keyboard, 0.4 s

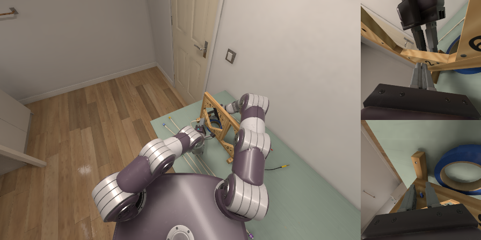R 204 746 577, -64 73 24, 40 58 -71, 26. L 155 742 531, 23 2 97, 36 93 -10, 4. Base. Head 0 54. Camera 822, 0 81 59, 100 0 0

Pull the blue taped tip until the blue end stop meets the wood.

R> x26 L> x4
